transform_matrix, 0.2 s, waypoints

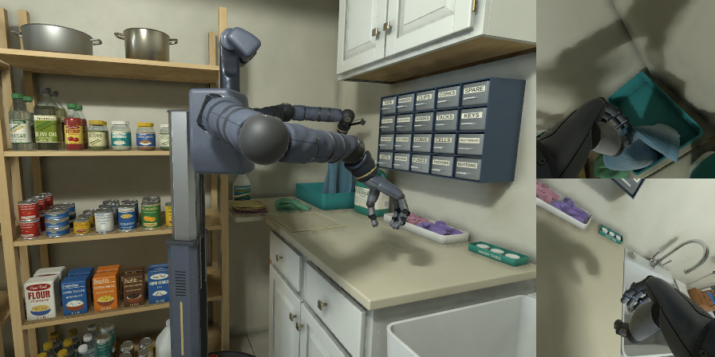R 525 -250 1062, 0 0 -100, 100 6 -1, 31, tips 15 24 124, 21 70 125, 4 70 125, -13 70 122, -28 72 109. L 518 605 1189, 5 -7 -100, 36 -93 8, 2, tips 14 -40 123, 21 -57 124, 4 -56 127, -13 -52 122, -28 -54 109. Base. Camera 288 -1078 1286, -9 99 -13, 100 10 1
right matrix: -0.058 0.998 -0.005 0.525 0.998 0.058 -0.004 -0.250 -0.004 -0.005 -1.000 1.062; gripper: 0.031; thumb: 0.015 0.024 0.124; index: 0.021 0.070 0.125; middle: 0.004 0.070 0.125; ring: -0.013 0.070 0.122; little: -0.028 0.072 0.109
left matrix: 0.931 0.363 0.049 0.518 0.366 -0.928 -0.071 0.605 0.019 0.084 -0.996 1.189; gripper: 0.002; thumb: 0.014 -0.040 0.123; index: 0.021 -0.057 0.124; middle: 0.004 -0.056 0.127; ring: -0.013 -0.052 0.122; little: -0.028 -0.054 0.109
base: 0.000 0.000 0.000

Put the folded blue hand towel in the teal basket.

right matrix: -0.058 0.998 -0.005 0.525 0.998 0.058 -0.004 -0.251 -0.004 -0.005 -1.000 1.061; thumb: 0.015 0.023 0.124; ring: -0.012 0.070 0.122; little: -0.027 0.073 0.109
left matrix: 0.930 0.364 0.046 0.522 0.367 -0.928 -0.072 0.595 0.017 0.084 -0.996 1.177; gripper: 0.000; thumb: 0.017 -0.051 0.119; index: 0.021 -0.053 0.123; middle: 0.004 -0.050 0.123
